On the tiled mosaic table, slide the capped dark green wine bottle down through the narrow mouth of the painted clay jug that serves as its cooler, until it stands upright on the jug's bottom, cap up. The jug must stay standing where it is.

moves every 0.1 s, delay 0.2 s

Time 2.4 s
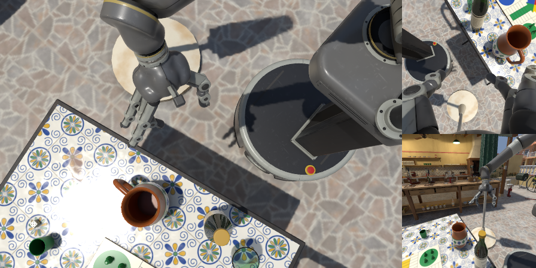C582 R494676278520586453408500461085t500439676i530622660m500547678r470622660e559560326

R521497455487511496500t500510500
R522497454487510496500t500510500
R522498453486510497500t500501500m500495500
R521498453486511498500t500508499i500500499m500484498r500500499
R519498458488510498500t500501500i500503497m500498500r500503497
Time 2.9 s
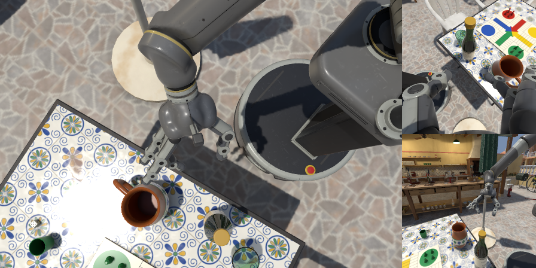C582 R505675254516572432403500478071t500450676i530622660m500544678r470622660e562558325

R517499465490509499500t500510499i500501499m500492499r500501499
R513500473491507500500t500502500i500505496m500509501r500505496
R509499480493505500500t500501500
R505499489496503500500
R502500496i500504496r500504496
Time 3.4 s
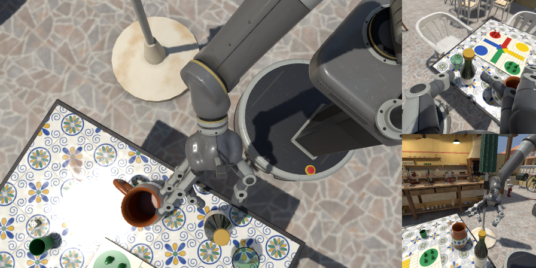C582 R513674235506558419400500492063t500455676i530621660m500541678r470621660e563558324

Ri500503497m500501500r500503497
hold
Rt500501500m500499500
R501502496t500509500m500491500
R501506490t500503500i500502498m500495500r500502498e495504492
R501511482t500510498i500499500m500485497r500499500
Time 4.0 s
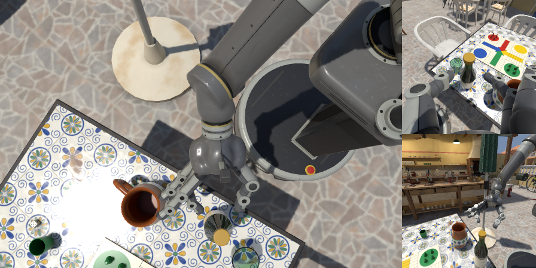C582 R513674234505557418400500493063t500456676i530622659m500542678r470622659e562558324

R502515475t500505500i500503497m500495500r500503497
R503516475
R502514479t500503500i500505495m500496500r500505495
R502510484t500510498i500501499m500483496r500501499
R501507488t500503500i500504496m500496500r500504496
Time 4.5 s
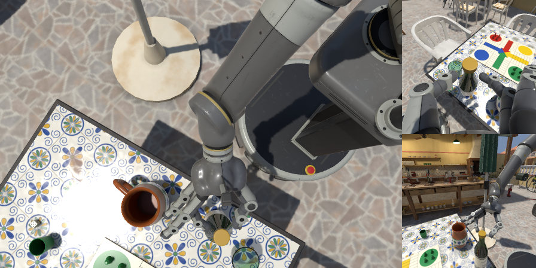C582 R514682222506557418400500493046t500463675i530620661m500533678r470620661e555563318

R501504493t500499501i500503497m500506502r500503497
Ri500503497m500511503r500503497
Rm500507501
Ri500503497r500503497
R500500500t500501500i500508493m500499500r500508493
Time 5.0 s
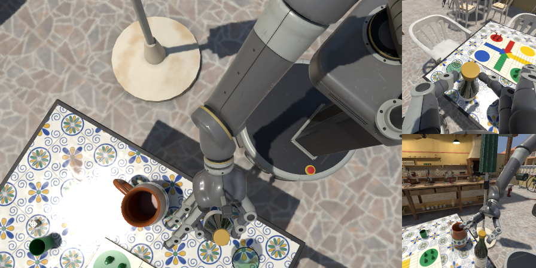C582 R515684218506557418400500493044t500465676i530617664m500533678r470617664e553565316

Rt500509500m500489500
R500499500t500512500m500488500
Rt500512500m500487500
Rt500503499m500495498
Rt500507497i500500499m500486495r500501499
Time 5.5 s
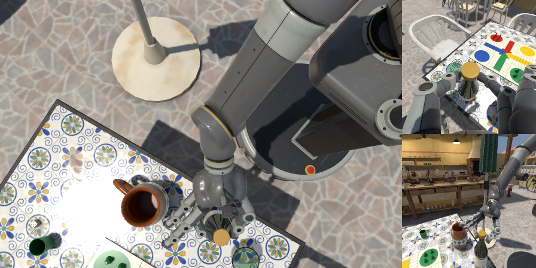C582 R515684218505557418400500493026t500474676i530621660m500524679r470621660e553565316

Rt500514494i500497503m500475489r500497503
R501499500t500519492i500494505m500470486r500493505
R501497501i500493505m500472488r500492506
R500491501t500520493i500493505m500472488r500492506
R500483500i500494504r500492505
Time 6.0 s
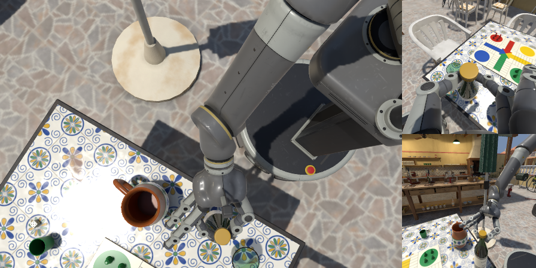C582 R515684218506558418400500493020t500476675i530615665m500520677r470615665e554565316

R500469500i500493505r500492505
R500454501i500493505m500471487r500494504
R501447501t500519492i500495503r500493504
R501447501i500501500
R498448501r500497501
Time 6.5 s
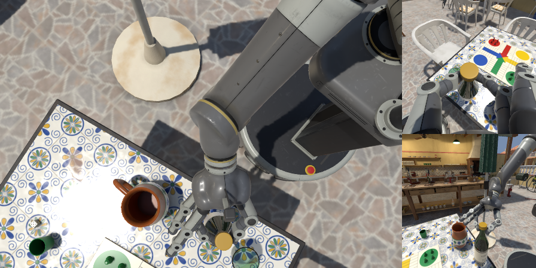C582 R515666218505558418400500493020t500477675i530605672m500520677r470605672e566556318

R494447502r500497501
R489453504r500497501
R484462505r500495502
R476475507
R468489510
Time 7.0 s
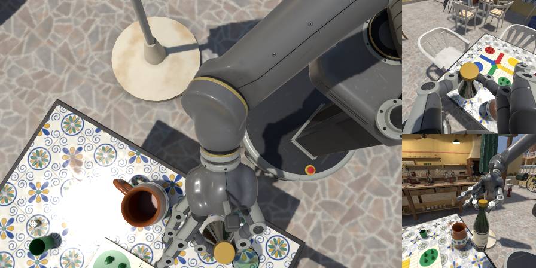C582 R510640219505558419400500493020t500477675i530607671m500520677r470598675e579550321

R461498512
R455499513
R453498514e470516498
R454498515499500501500
R457499513
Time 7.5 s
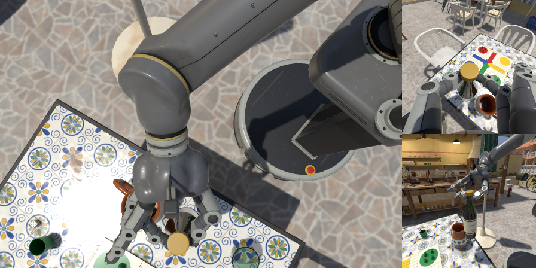C582 R488638226506558419400500493020t500477675i530607671m500520677r470596676e565556321

R460498513
R469498510
R477498508500501501500
R484497506
R490497504
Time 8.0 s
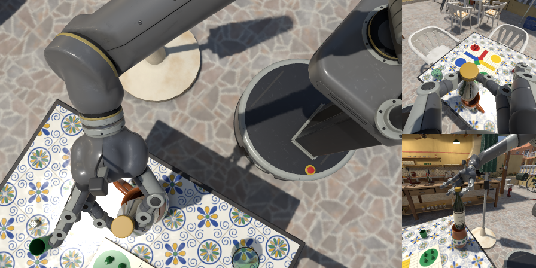C582 R468638231506558419400499493020t500477675i530607671m500520677r470596676e552566321

R495498502
hold
hold
hold
hold
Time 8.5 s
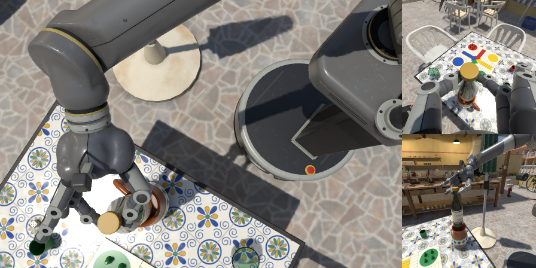C582 R465638232505558418400499493020t500477675i530607671m500520677r470596676e550567321

hold
hold
R501497502
hold
R501497501
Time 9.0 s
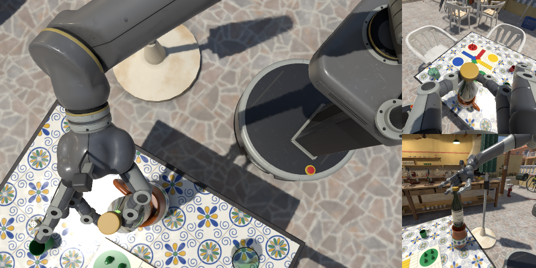C582 R465638232505558418400499493020t500477675i530607671m500520677r470596676e550567321

hold
hold
R501502501
R500507501
R500513501500500499500
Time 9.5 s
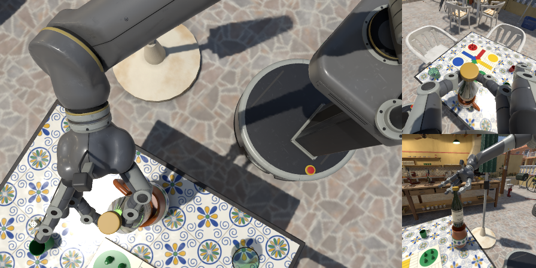C582 R465638232505558418400499493020t500477675i530607671m500520677r470596676e550567321

R500516501
R500521501
R500526500
R501535500
R501544501e485515498
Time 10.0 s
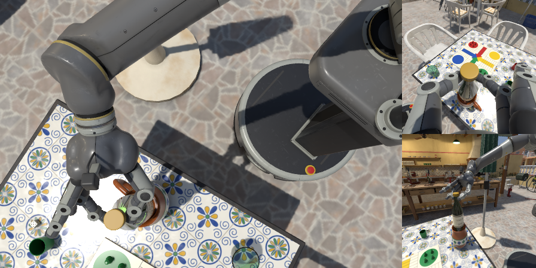C582 R465650232505558419400500493020t500477675i530607671m500520677r470596676e546571321

R500547501
R501545501
R501537501
R501529501m500472488r500499501
R501521502500500500500
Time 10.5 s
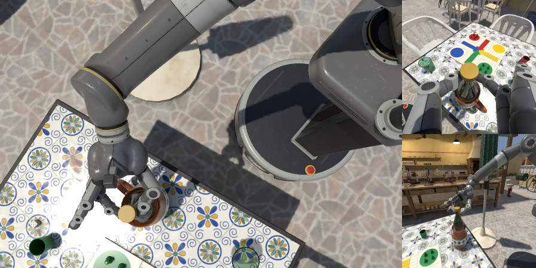C582 R465675232506558418400500493020t500477675i530607671m500520677r470596676e537581321

R501514502
R500507501
R501503500
R501501501
hold
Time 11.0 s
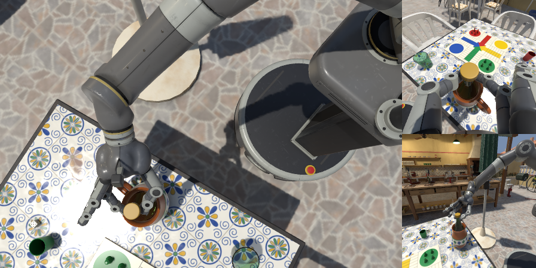C582 R465683232506557418400500493020t500477675i530607671m500520677r470595677e534585321

hold
hold
R500501500t500515494m500478491
Rt500505499i500501500m500492498
R500500501t500499500m500501500
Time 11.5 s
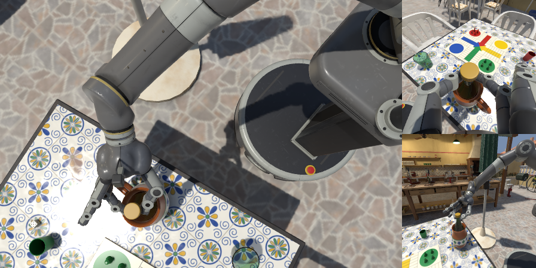C582 R465683232506557418400500493020t500477675i530607671m500520677r470595677e534585321

Rt500498500m500502500
R500497504t500497500m500503500
R500494509t500496500i500498501m500503500
R500490514t500488500i500508494m500513500r500515492
R499487517t500480500i500513490m500520500r500517491
